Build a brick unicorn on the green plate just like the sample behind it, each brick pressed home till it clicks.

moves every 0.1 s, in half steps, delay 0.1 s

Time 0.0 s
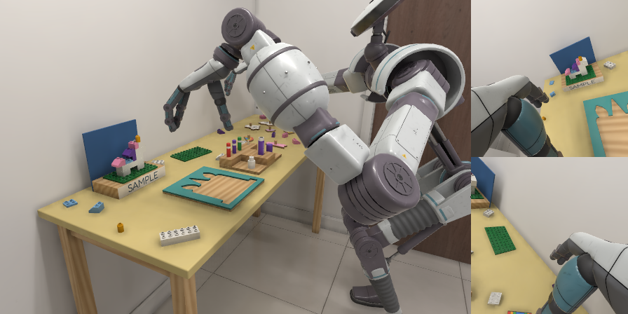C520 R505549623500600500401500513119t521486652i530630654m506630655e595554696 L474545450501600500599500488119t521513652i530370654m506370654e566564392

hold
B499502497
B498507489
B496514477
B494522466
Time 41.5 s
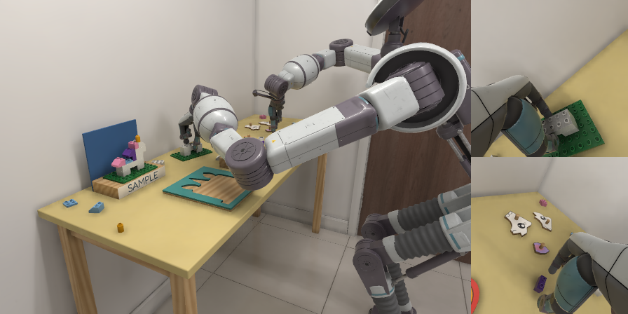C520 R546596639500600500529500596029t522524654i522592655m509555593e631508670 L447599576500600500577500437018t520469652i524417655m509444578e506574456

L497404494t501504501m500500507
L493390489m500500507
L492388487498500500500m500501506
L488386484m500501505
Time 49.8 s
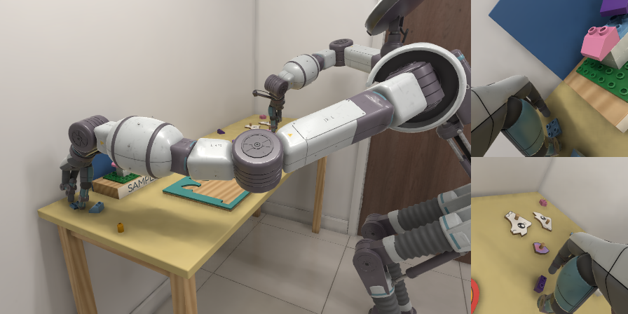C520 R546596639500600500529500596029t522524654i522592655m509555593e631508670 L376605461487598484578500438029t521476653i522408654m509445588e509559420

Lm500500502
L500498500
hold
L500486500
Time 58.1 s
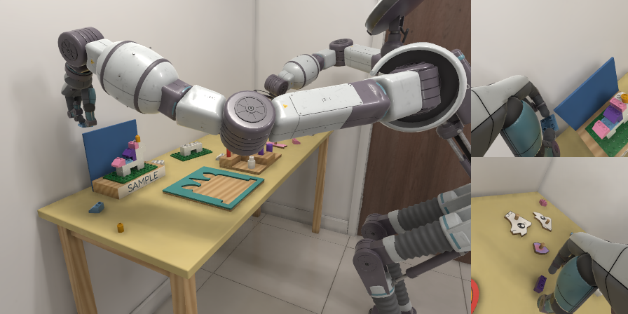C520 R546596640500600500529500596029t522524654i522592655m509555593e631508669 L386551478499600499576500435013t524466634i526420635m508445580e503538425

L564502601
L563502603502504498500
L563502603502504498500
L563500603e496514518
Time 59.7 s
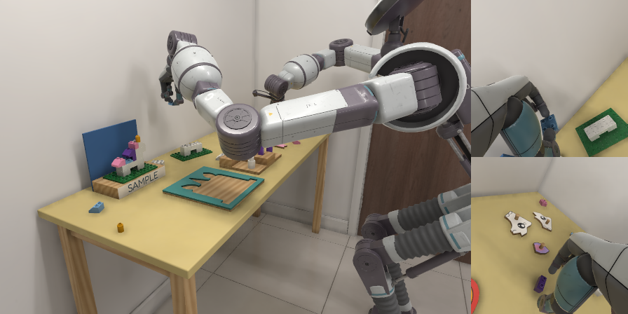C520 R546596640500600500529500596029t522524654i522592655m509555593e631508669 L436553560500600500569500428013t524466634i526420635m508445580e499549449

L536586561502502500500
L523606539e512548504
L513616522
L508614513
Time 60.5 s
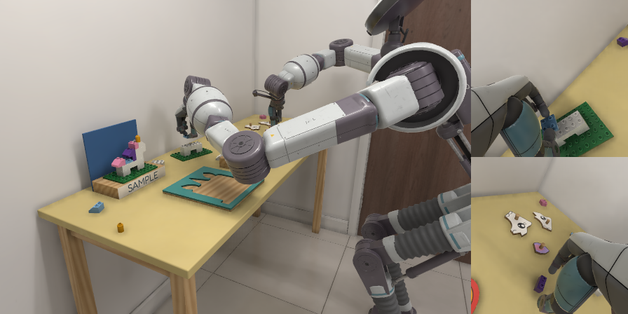C520 R546596640500600500529500596029t522524654i522592655m509555593e631508670 L444592573500600500569500427013t524466634i526420635m508445580e504569453

L500520500
L500504500
hold
hold
L500500500501500496500
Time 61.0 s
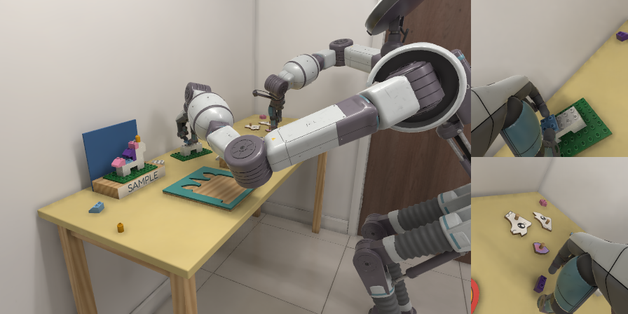C520 R546596640500600500529500596029t522524654i522592655m509555593e631508670 L444596574500600500569500427013t524466634i526420635m508445580e505571453

L498502498503498494500t501496498m500499499
L498502498503496494500
L498504498503496494500
L498502498505496495500
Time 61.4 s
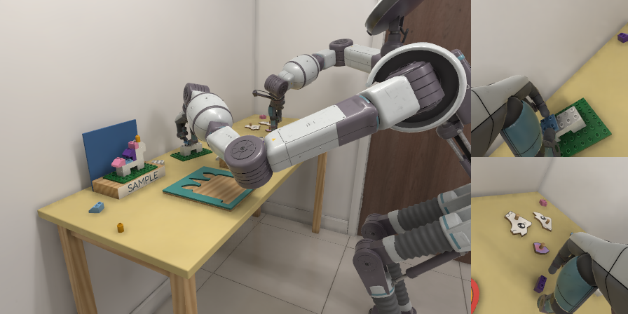C520 R546596639500600500529500596029t522524654i522592655m509555593e631508670 L444596573503600502570499428014t525466634i526420636m508444579e505572453

L498502498505496495500
L498502498505496495500
L498502498503498494500
L498504498
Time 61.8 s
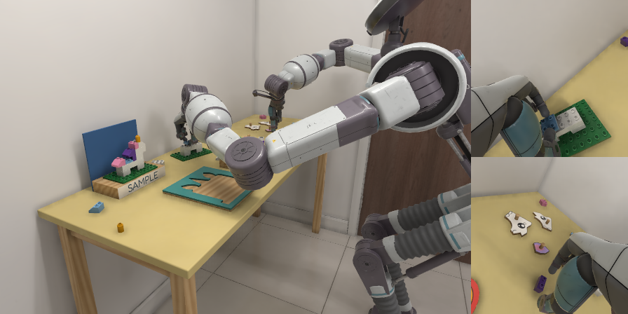C520 R546596639500600500529500596029t522524654i522592655m509555593e631508670 L444597573507600505572499430014t525466633i526420636m508444579e506573453

L498506500
L498506502
hold
L500502500
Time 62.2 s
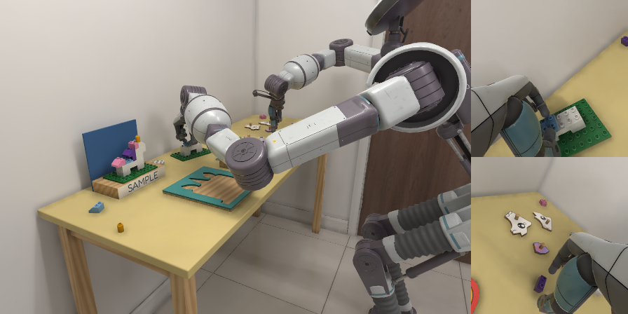C520 R546596640500600500529500596029t522524654i522592655m509555593e631508670 L444598573508600505572498430014t525466633i526420636m508444579e506573453

hold
hold
hold
L500498500500502500500
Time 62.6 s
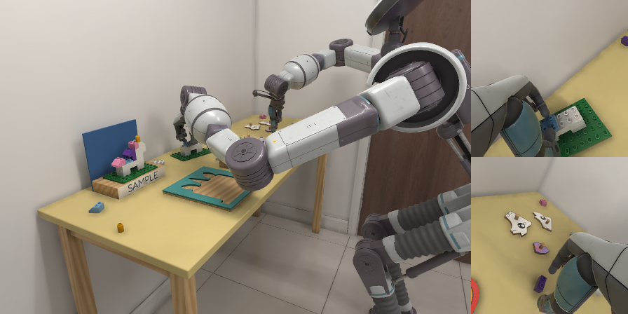C520 R546596639500600500529500596029t522524654i522592655m509555593e631508670 L444598573508600505572498430014t525466633i526420636m508444579e506573453

hold
hold
hold
L500506498t501493498i501508497m500501501e499496494
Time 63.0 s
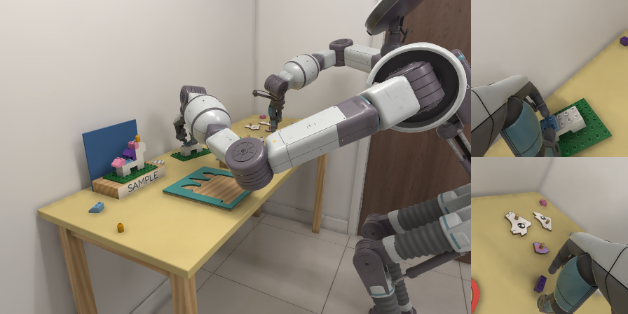C520 R546596640500600500529500596029t522524654i522592655m509555593e631508670 L444598573508600505571498430014t525466633i526420636m508444579e506573453

L500510500t502489496i502512495
L500514500t501488495i502512494
L502518500t501487495i502513494
L502522500m500500499
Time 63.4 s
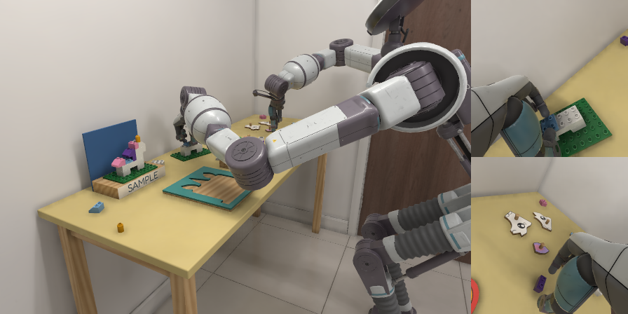C520 R546596639500600500529500596029t522524654i522592655m509555593e631508670 L444599573507600505571498430013t525466634i526420635m508445579e506573452

L502522502
L500522500
hold
L500520500
hold
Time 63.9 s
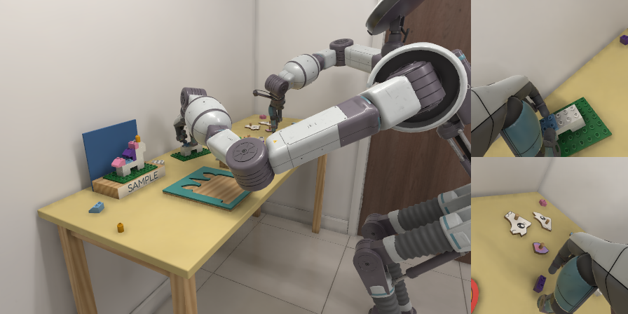C520 R546596639500600500529500596029t522524654i522592655m509555593e631508670 L444599573507600506571499430013t525466633i526420635m508445579e506573452

hold
L500512500
L500504500
hold
L500504500
hold
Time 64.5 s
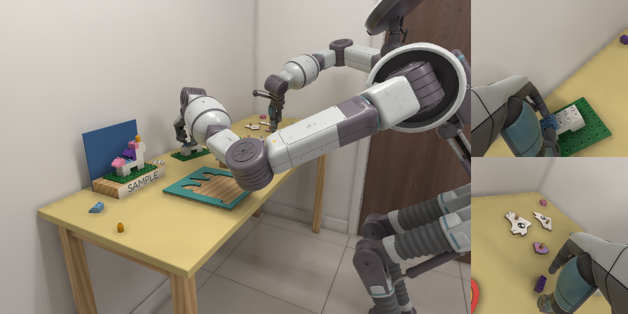C520 R546596640500600500529500596029t522524654i522592655m509555593e631508670 L444599573508600505571498430013t525466634i526420635m508445579e506573452

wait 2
Le495488493
Le488464482
Le481444475
Le481438475
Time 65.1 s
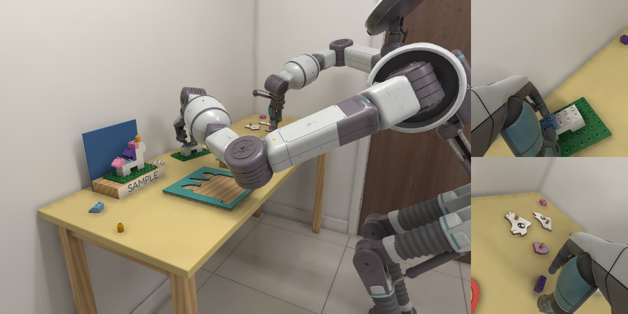C520 R546596639500600500529500596029t522524654i522592655m509555593e631508670 L444599573508600505571498430013t525466634i526420635m508445579e505570451

Le480436479
Le485438478
Le486440482
Le488438486
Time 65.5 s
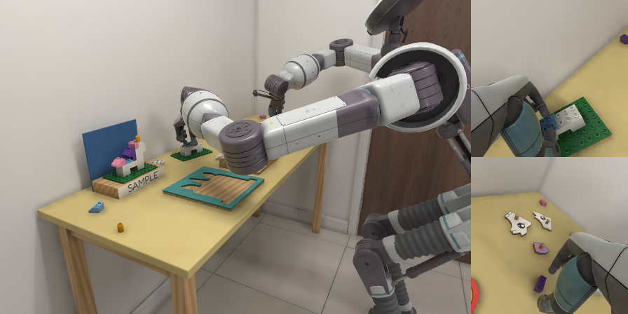C520 R546596639500600500529500596029t522524654i522592655m509555593e631508670 L444599573507600505571498430013t525466634i526420635m508445579e501557446

L500504500500500498500e487436490
Le489436493
L500506500e491438495
Le492436497
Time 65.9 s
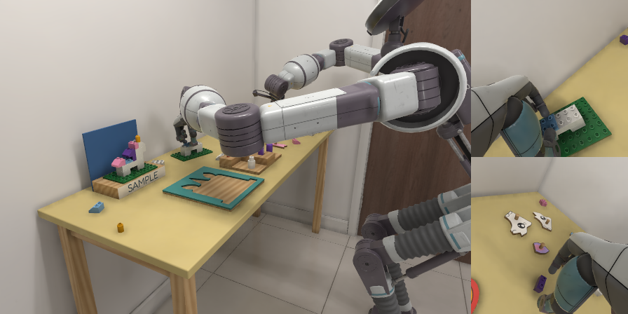C520 R546596639500600500529500596029t522524654i522592655m509555593e631508670 L444599573508600505571498430013t525466634i526420635m508445579e499545444

Le494438499
Le496438501
L500506498e495438507
Le497438508
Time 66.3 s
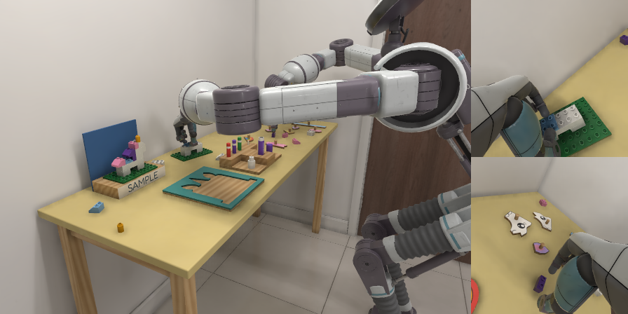C520 R546596639500600500529500596029t522524654i522592655m509555593e631508669 L444599573508600506571498430013t525466634i526420635m508445579e497532444

Le499438510
Le500438512
Le502436516
Le501442520
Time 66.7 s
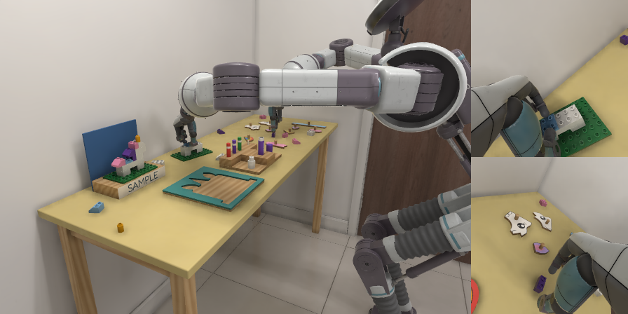C520 R546596639500600500529500596029t522524654i522592655m509555593e631508669 L444599573508600506571498430013t525466634i526420635m508445579e497519446

hold
L500506500
hold
hold
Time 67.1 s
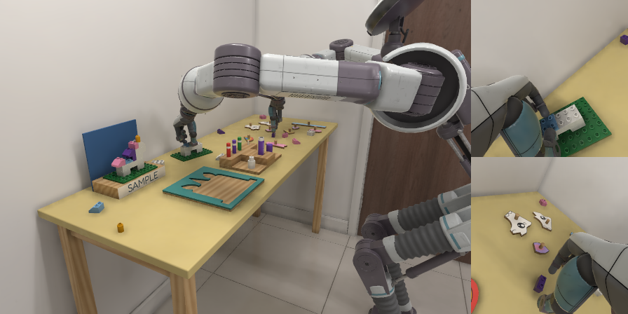C520 R546596640500600500529500596029t522524654i522592655m509555593e631508670 L444599573508600506571498430013t525466634i526420635m508445579e497512448

L500504500
hold
L500502500
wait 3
Lt500488496i501509498
Lt501497507i499499510m500500502
Lt499516518i496476520m500501507
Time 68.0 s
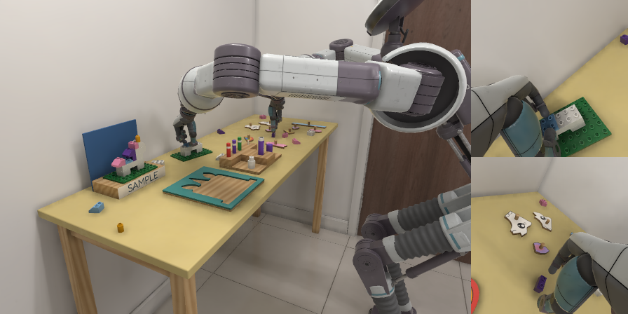C520 R546596639500600500529500596029t522524654i522592655m509555593e631508670 L444599573508600505571498430013t525466634i526420635m508445579e497512448

Lt496536519i495458517m500501511
Lt499544510i498462506m500500511
Lt499528500m500500507
Lt499514497i501490497
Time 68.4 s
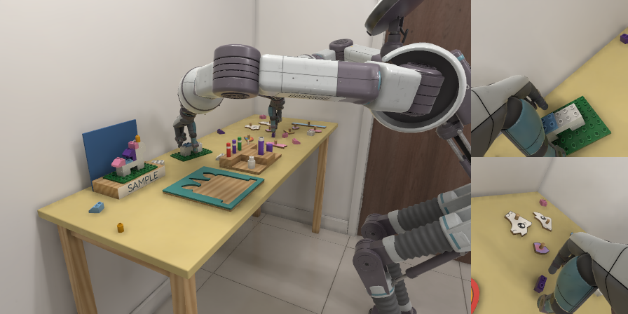C520 R546596640500600500529500596029t522524654i522592655m509555593e631508670 L444600573508600505571498430066t523500655i521380656m508446590e497512448

hold
hold
R498476504500496500500e506482499 L500472500t500495501i500501500e502480500
R497448508500492500500e516466500 L506446503500506500500t500491501i500505500e502470496
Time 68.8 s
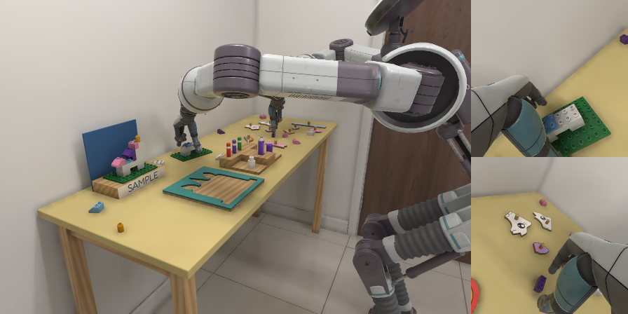C520 R546596639500600500529500596029t522524654i522592655m509555593e631508670 L444599573508600505571498430083t522513652i522374654m508446593e497512448

R496416518502484500500 L533440510498526504500t500489501i500507500
R494404528500476500500 L560466518495550505500t499490500i499506499
R490394533500472500500 L575482526495564505500t499490500i499506499
R489394535500470500500e554458503 L577490526497568506500t500490500i500507499e496518501
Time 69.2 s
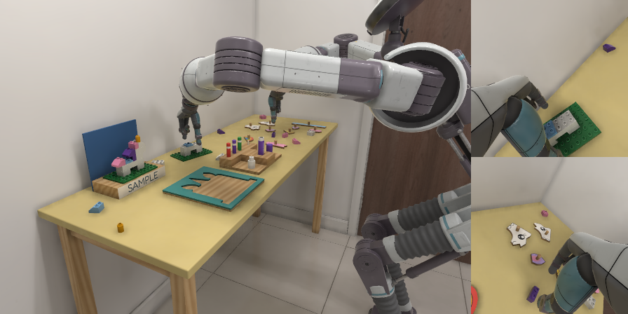C520 R545581643500600500519500598029t522524654i522592655m509555593e636501670 L449590575506600503558498419065t522501653i522384655m508446593e498508447

R490394533500470500500e552460501 L579492526497568506500t500489500i500509500e497520508
R491394535500470502500e556464501 L580492524499568508500t500489500i500510500e495526509
R489396539500466502500e556472501 L581492527499568506500t500489500i500510500e496528518
R486404549500458500500e558478501 L581492527501568506500t500490500i500511500
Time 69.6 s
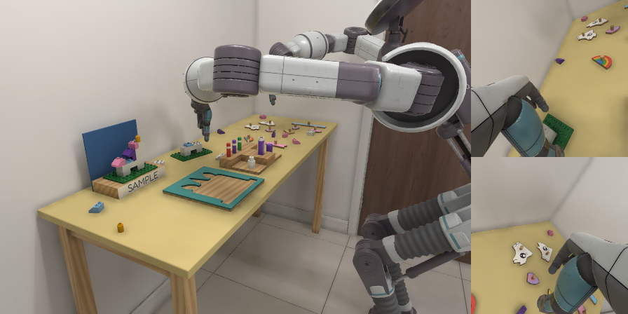C520 R543560649500600500498500600029t522524654i522592655m509555593e647493670 L465588580501600499516498401047t521488653i521395655m508446593e497512448

R482420558500448500500e561510510 L579492526501568506500t500497500i500506500
R481444568500440502500e566540517 L580496524501568506500t500497500i500505500m500500499
R482474574500438502500e562570522 L578496524501568506500t500502500i500502500m500500501
R482496576502436502500 L580498524501570504500t500498500i500504500m500500501
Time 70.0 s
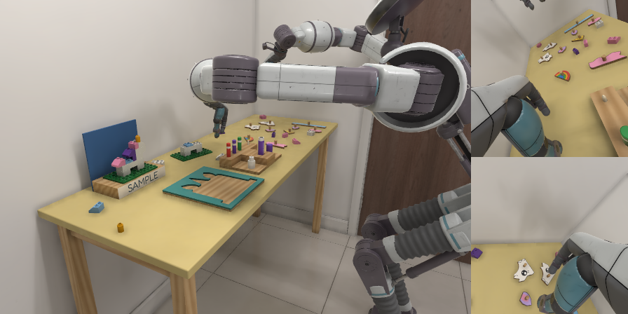C520 R539543660501600500465501594029t522524654i522592655m509555593e658493672 L480586585495600501470499405034t521480653i521405655m508446592e496517452

R480510576502436502500 L578498524503568504500
R479510572499436504500 L580500524503568504500t501490499i501511499m500500497e497526552
R481512570499438504500 L578500522506568503500t500499500i500501500m500499500e499520556
R481512566499442504500 L578502522506568503500t500499500i500500499e500520561
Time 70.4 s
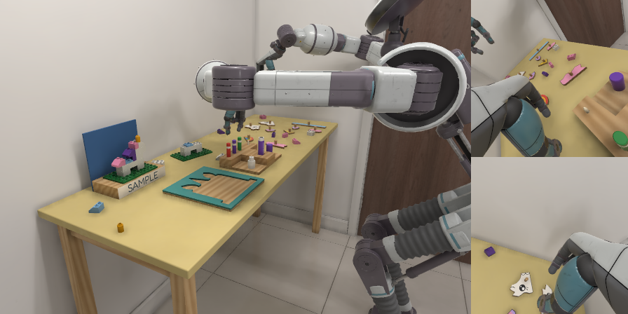C520 R535543675501600500428501569029t522524654i522592655m509555593e668503675 L496585590492599506430499429028t521477653i522410655m508446592e495522461

R485514555500452502500 L578502524506568503500i500495500m500500502e502520563
R489512539500466502500 L578502524506568503500i500498500e505520571
R493508519500482502500 L576502522506568501500e507518573
L576502522506568499500e510514578
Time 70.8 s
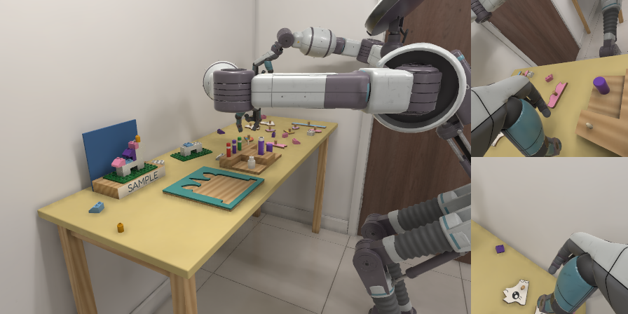C520 R532545686501600500409501541029t522524654i522592655m509555593e670507675 L511585595494599515405499469028t521476653i522409654m509446593e496526473

L576504522506568499500e512516578
L576504524506568499500e516514583
L573510526506568499500e518514581
L573508526506566497500e521512585
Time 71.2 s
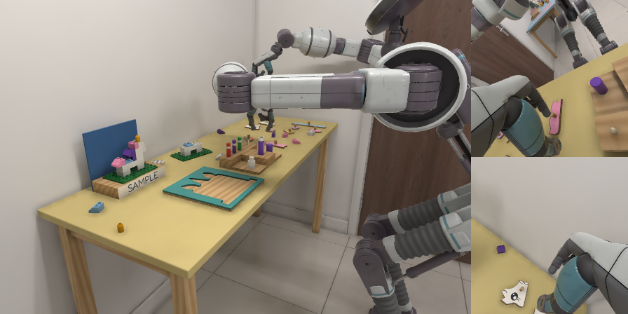C520 R531545686500600500408500539029t522524654i522592655m509555593e670507675 L527586600503598521401499516028t521476653i522408654m509446593e498529487

L573510526504566497500e525512584
L575510526504566497500e531510589
L575512526504568497500e535510589
L573512526505568495500e539510590
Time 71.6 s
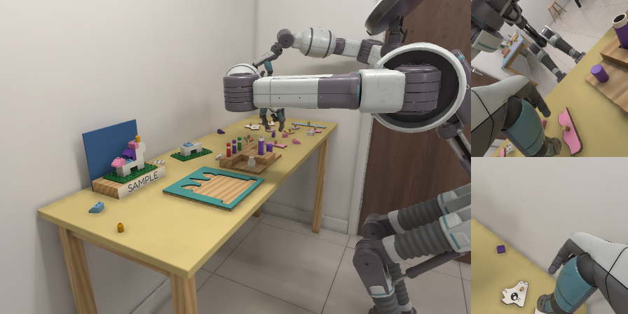C520 R531545686500600500408500539029t522524654i522592655m509555593e670507675 L542588605515596522419500558028t521476653i522408654m509446593e502532504

L573512528503566494500e543510590
L573512530503566494500e547506589
L573512528503566494500e549486587
L567516525501560494500e550470581
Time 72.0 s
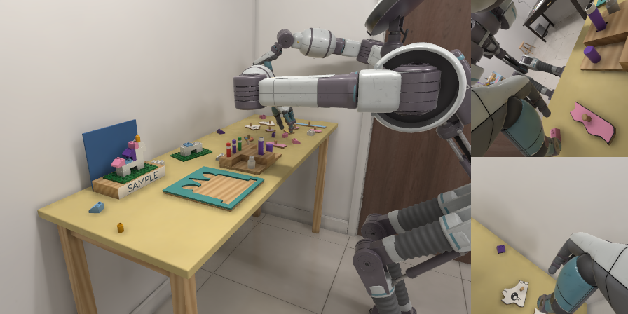C520 R531545686500600500408500539029t522524654i522592655m509555593e670508675 L557590610528595515454500589028t521476653i522408654m509446593e510534522

L548526518501542496500e539482557
L525538509500522498500e524506533
L506528503500508500500
L500512500
